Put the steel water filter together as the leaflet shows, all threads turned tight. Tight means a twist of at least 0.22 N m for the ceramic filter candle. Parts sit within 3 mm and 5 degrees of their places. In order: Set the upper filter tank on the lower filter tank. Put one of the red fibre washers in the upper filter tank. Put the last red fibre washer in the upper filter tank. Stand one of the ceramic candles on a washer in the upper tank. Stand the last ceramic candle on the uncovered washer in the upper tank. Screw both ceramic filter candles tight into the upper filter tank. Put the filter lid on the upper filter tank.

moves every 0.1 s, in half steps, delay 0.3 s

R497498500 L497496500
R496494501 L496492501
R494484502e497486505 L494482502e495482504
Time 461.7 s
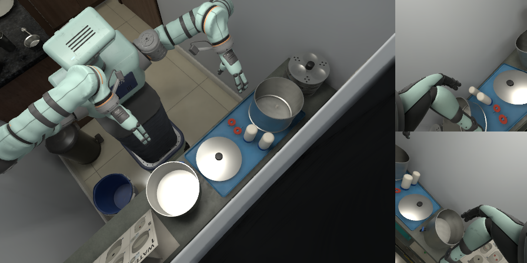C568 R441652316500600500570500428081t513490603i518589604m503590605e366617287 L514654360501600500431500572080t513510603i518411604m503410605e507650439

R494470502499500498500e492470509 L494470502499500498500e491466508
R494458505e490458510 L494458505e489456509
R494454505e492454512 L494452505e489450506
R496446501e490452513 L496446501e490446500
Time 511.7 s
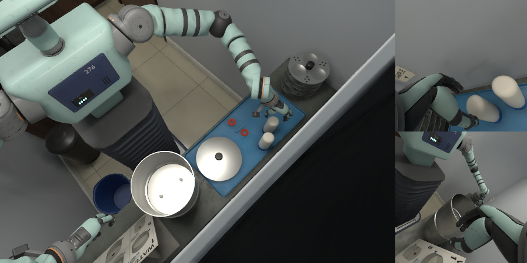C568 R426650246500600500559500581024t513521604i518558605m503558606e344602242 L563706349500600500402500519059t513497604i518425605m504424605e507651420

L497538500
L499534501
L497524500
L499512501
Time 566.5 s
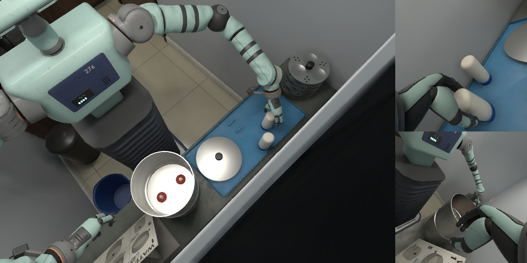C568 R426650246500600500559500581024t513521604i518558605m503558606e344601242 L562719355500600500452500587060t513497605i517424606m504424605e505650426

Lt500496500i500505500m500505500
Lt500496500m500505500
Lt500496500i500505500m500505500
Lt500496500i500505500m500505500
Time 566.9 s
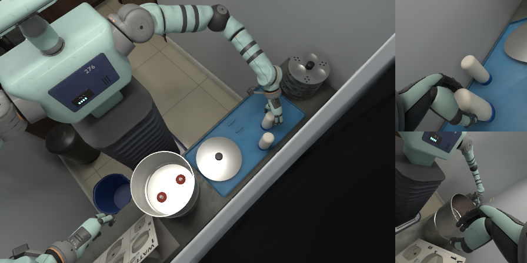C568 R426650246500600500559500581024t513521604i518558605m503558606e344601242 L562718355500600500451500587051t513493605i518429605m504430605e505650426

Lt500496500i500505500m499500500
Lt500499500i500501500m500501500
Lt500491499i499505499m500503499
Lt501484497i499510498m500506498
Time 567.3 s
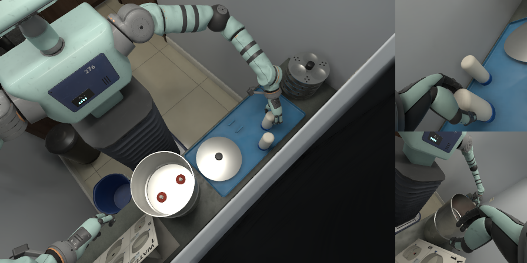C568 R426650246500600500559500581024t513521604i518558605m503558606e344601242 L562718355500600500451500587043t513490605i518434606m504434606e505650426

Lt501479496i499513497m500508498
hold
Lt501479496i500514497m501509498
hold
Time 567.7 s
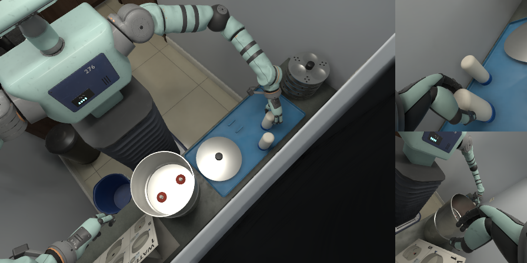C568 R426650246500600500559500581024t513521604i518558605m503558606e344601242 L562719355500600500452500587041t513488604i518435605m503435605e505650426

hold
L497484500t501485498i499509499m500506499
L496470499
L487452493
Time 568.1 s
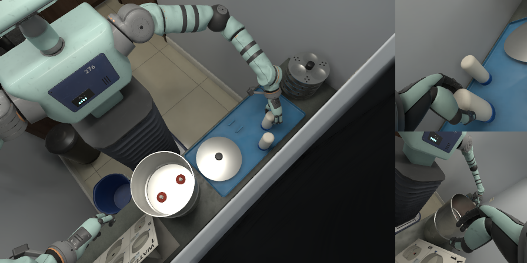C568 R426650246500600500559500581024t513521604i518558605m503558606e344601242 L562719355500600500451500587040t513488604i518436605m504435605e505650426

L477436486
L461426474t501482497i500511498m500507499
L448424461t501480496i500513497m500508498
L438426454t502478496i499514497
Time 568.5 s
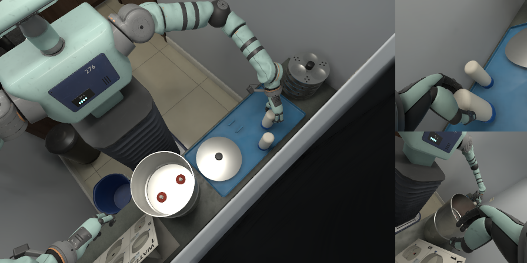C568 R427650246500600500559500581024t513521604i518558605m503558606e344601242 L560712354500600500451500587041t513488604i518435605m503435605e505646428

L433428452m501508498
L430430449500502503500
L431432447
L431432447500502500500
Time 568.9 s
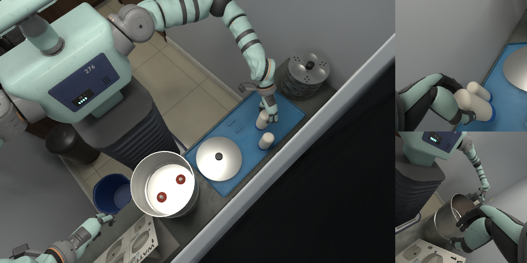C568 R426650246500600500559500581024t513521604i518558605m503558606e344601242 L549696346501600500451500587040t513488604i518436605m503435605e506637431

L430430449
L430430449
L431432450
L431432450
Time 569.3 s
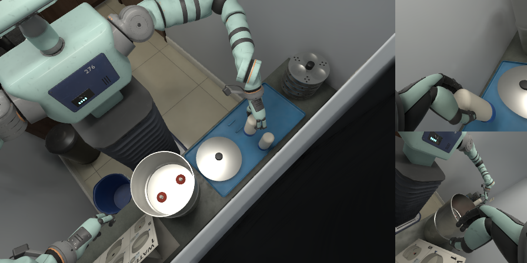C568 R426650246500600500559500581024t513521604i518558605m503558606e344601242 L534682334500600500452500588040t513488605i518436605m503435605e508632428

L430432449499502501500
L430430449
L431432450
L431432450
